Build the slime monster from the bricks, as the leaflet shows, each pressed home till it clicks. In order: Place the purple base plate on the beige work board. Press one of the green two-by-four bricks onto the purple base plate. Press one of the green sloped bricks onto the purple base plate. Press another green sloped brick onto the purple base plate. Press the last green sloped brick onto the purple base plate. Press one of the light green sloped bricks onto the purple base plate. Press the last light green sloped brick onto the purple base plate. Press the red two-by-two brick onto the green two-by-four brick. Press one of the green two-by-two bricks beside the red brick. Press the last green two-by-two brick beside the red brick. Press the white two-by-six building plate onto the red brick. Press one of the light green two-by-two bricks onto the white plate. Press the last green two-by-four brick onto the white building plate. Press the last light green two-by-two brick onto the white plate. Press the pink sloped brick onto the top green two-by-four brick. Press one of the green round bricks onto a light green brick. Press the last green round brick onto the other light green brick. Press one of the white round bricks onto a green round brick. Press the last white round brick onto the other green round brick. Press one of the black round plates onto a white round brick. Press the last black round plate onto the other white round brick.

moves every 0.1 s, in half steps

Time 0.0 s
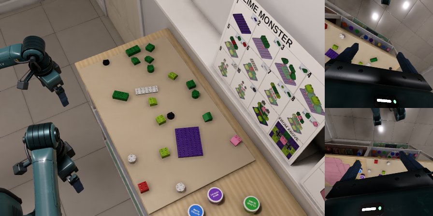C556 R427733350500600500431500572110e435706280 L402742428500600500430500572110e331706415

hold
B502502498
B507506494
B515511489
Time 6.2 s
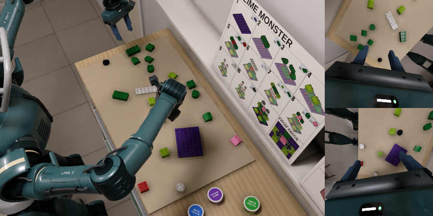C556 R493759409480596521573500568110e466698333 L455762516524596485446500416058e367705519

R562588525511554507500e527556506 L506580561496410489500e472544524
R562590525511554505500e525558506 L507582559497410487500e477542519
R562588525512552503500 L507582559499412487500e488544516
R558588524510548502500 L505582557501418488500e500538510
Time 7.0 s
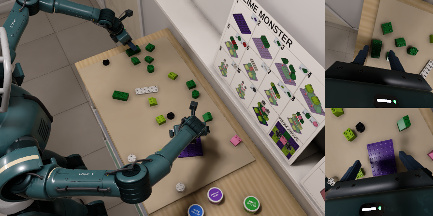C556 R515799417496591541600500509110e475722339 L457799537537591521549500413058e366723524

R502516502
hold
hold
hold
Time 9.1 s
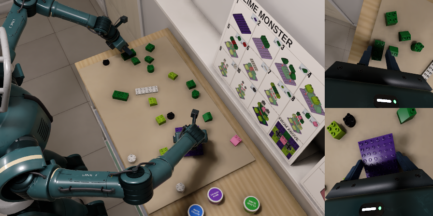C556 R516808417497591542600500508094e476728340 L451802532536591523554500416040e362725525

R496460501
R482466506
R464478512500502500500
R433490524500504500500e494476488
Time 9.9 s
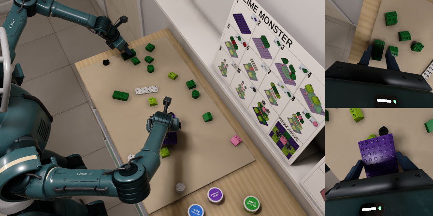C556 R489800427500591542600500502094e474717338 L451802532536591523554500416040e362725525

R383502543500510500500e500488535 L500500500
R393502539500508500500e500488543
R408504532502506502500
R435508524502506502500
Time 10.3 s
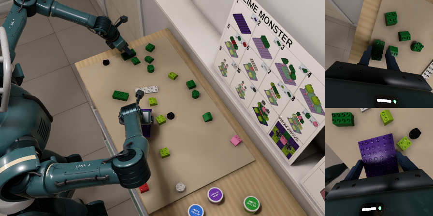C556 R465801435502591542600500496094e474714347 L451802532536591523554500416040e362725525

R461516516
R484528509500502500500
R496536501
R500532498
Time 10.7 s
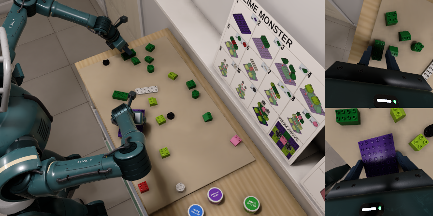C556 R460807437502591542600500494094e474717352 L451802532536591523554500416040e362725525

R500524500
R502516500
R502510500
R500504500
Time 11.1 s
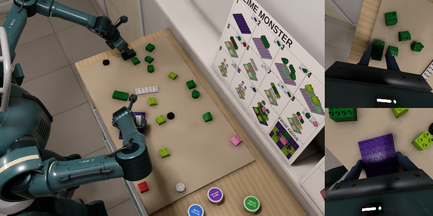C556 R460810437502591542600500494094e475719353 L451802532536591523554500416040e362725525

hold
hold
R500502500500500500514
hold
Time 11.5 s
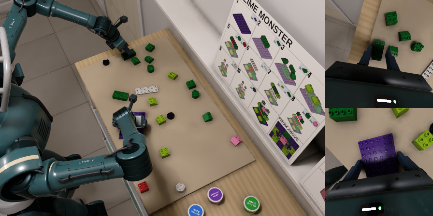C556 R460811437502591542600501494098e475720353 L451802532536591523554500416040e362725525

hold
hold
R500494500e497490503 L500506500
R500484500 L500516500
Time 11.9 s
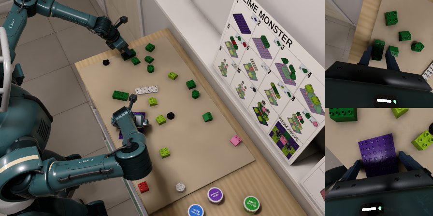C556 R460810437502591542600500494108e475719353 L451803532536591523554500416040e362726525

R500472500 L500524500
R500460500 L500526500
R508464500500504500460 L500520500
R524476501502512498460 L500512500
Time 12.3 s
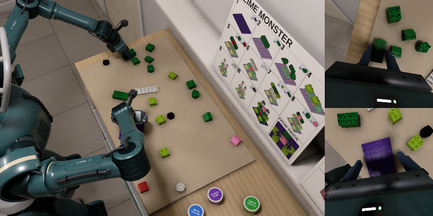C556 R461802437504590543600500491098e474714351 L451808532536591523554500416040e363728525

R549486503504522499460 L500506498500500500479
R579490506506534499460e500500492
R597494508509544498462e501502496
R607496508509550496500e502508498
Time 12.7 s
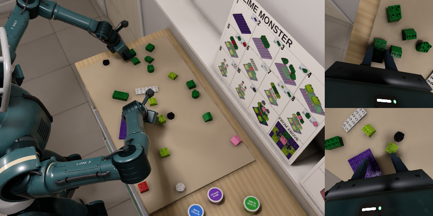C556 R479800439517588544593500464062e474714349 L451808532536591523554500416031e364728525

R609498507509552496500e503512505
R611498507507552495500
R611498507507550495500 L500494502
R609498509508550494500 L500482502
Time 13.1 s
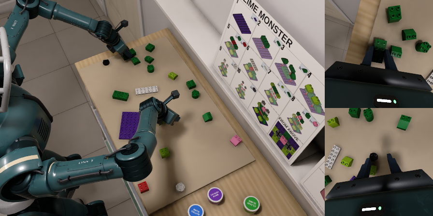C556 R504800440537585539572501431046e475718352 L451807532536591523554500416031e363728525

R609498507506552491500e500520545 L500470500
R609500507506552491500e496520552 L500460500
R605502508504548493500e494528560 L502462492500506500500
R595504507504544493500e492536562 L501478476500516500500
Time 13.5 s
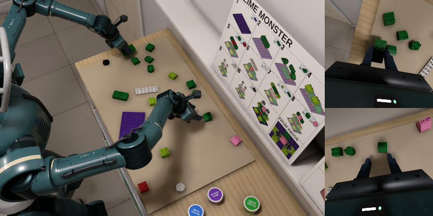C556 R528800442554581524541500409046e474724363 L452799531537591521551500414031e361725525

R575506505503536495500e489532555 L503490449500534500500
R549508503501522496500 L506494421500554500500
R524506501499512496500 L508494401500568500500
R508504502 L509498389500574500500e513494497
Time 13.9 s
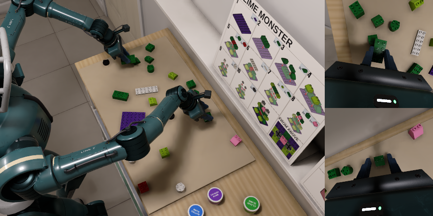C556 R537802443559579516526500404046e472729372 L453798513542591504510500400031e360725525

L508500385500578500500
R500500500 L508500385500578502500
L510500387498578502500
L510500387498580500500
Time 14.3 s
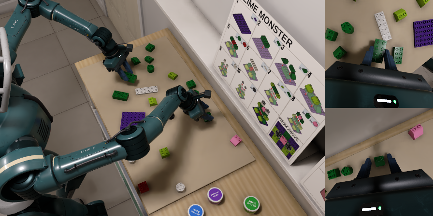C556 R537802443560579516526500404046e472730373 L455798487537591480452500412031e367725524

L508500387500580500500
L508500387500578500500e565508476
L510500385498578500500e575512468
L510502387500578500500e581518459
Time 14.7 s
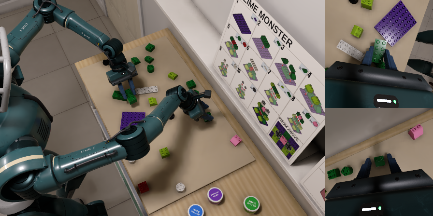C556 R538801443560579516526500404046e472729373 L458798461518591462410499456031e382728518

L508504393500574498500e581516451
L506506403498566498500
L505504423498552500500
L503508449500536500500
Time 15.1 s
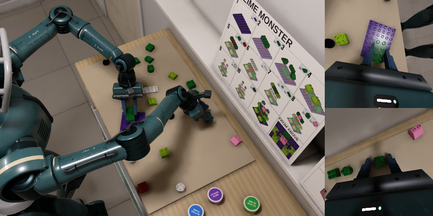C556 R537801443560579516527500404046e472730373 L459799442500591458400500500031e398732508

L502514474500520500500
L500520490
L500520500
L500510502
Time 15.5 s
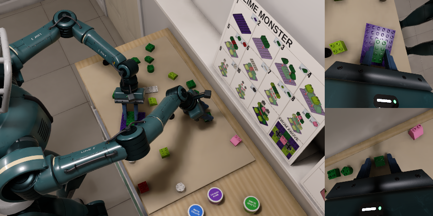C556 R537802443560579516527500404046e472730373 L459803440497590457400500506031e402735505

hold
hold
R500510502500498500500 L503504495
R499522504 L505510487
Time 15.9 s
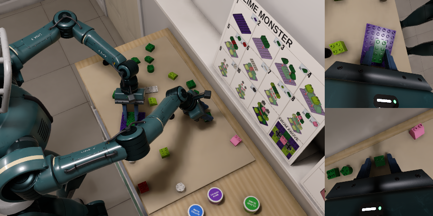C556 R537803443559579517527500404046e472730373 L460804439497591458400500506031e402735504

R500526502500498500500 L504516481
R500522500 L502518482
R500514498 L499508494
R500508500500500500472 L499500504
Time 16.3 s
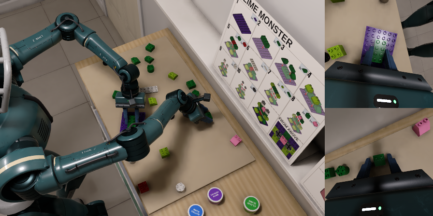C556 R537807443559579517528500404045e472733374 L460806437498591458400500506031e404736503

R502504500 L498500500
L499504496
L497518497502500502500
L496532501
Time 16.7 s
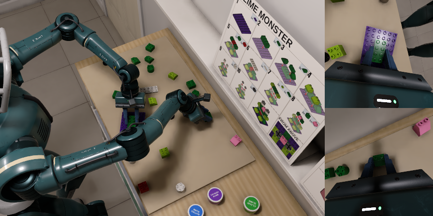C556 R537807444559579517528500404030e472734374 L460806437498591458400500506031e404736503

L493540503503500503500
L493536505
L495520503502500502500
L498506502
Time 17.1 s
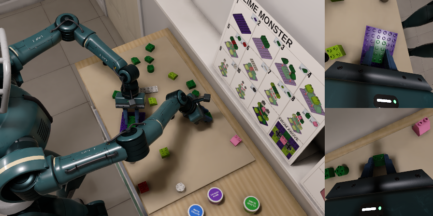C556 R537808443559579517528500404030e472734374 L460806437498591458400500505031e404737503

L500502500500500502500
R500500500
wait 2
L500502502500500502514
hold
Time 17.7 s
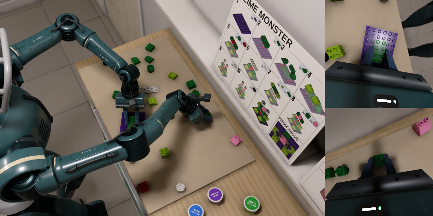C556 R537807444559579517528500404030e472734374 L460806437497591458400499506031e404737503

hold
L500500498500500500500
L500494498
L500486500
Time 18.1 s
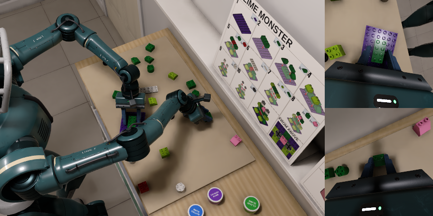C556 R537808444559579517528500404030e472734374 L460806437497591458400499506045e404737503

L500478500
L500470500
R500494500 L500470510500494500500
R500484500 L500480527500480500500e481478518
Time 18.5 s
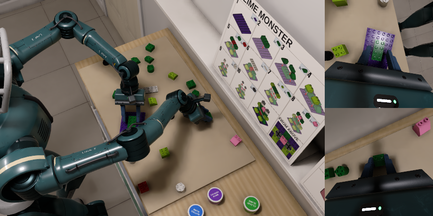C556 R537807443559579517528500404030e472733374 L460801438498591458400499504045e403734504

R500472500 L502490554500460500500
R498462500 L501496586500438500500
R490462500 L502498609500422500500
R471474500500502500500 L501500619500414500500
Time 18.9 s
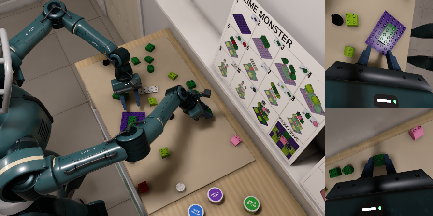C556 R536800443559579517528500404030e472729372 L460799455516591461408499460045e390729514

R446484496500506500500 L503500622500412500500
R413490494500510500500e498454489 L502500624502410500500e434470530
R391492493500512500500e495452495 L502502624502410500500e448472521
R379496491500514502500e491460502 L502502624500410500500e460482515
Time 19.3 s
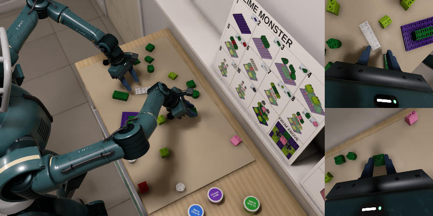C556 R519797442561578514522500402030e472719369 L460799482538591480454500411045e375724521

R375498490500514502500 L504504624500410500500e469488509
R373496491500514500500 L504504624502410500500
R373496491500516500500 L502504617502414500500
R373500491498516502500 L500504607500422500500
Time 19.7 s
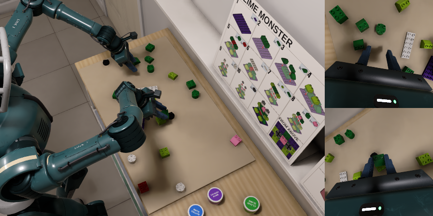C556 R491796439562578507511501401030e469714372 L461800510542591508520500402045e371722522

R373500491498514502500e476488550 L501508584500438500500
R370502493500514502500e470492559 L502510556502458500500
R377504492500514502500 L500510529502478500500
R389506491500512502500 L500504508500492500500
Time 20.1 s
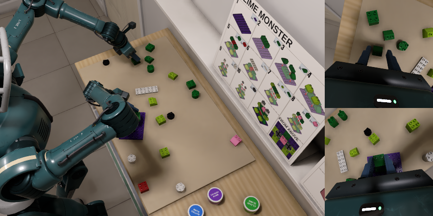C556 R463796437562579500500501400030e464712384 L461802523536591522552500414045e372723522

R413508494500510502500 L502500500500498500500
R441510497498506500500
R469518499498504500500
R488532499
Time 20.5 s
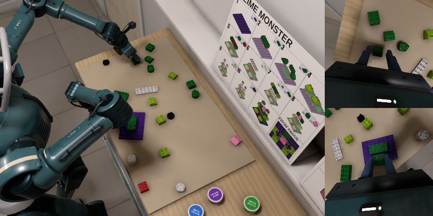C556 R449798436562579497495500400030e459715392 L461802523536591522552500415045e373723522

R498532500
R500516500
hold
R500500500
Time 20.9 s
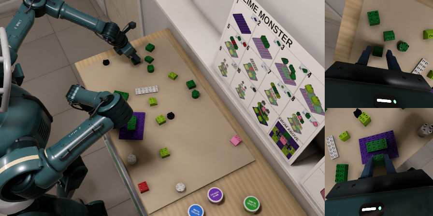C556 R449802436562579496494500400030e459718393 L461802523536591522552500415045e373723522

hold
R506502501 L500506500
R516508500500500502500 L498516500
R523512499 L498524498
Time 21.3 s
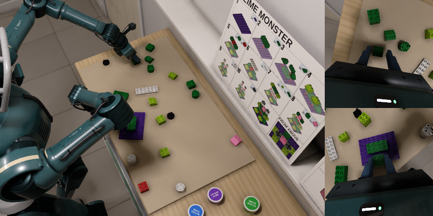C556 R451804436561579496494499400030e460718392 L461804523536591522552500415045e373724522

R523514497 L500526498
R516512500 L500520500
R505506507500500502500 L500510502e507498497
R501510506 L500506500500498500474
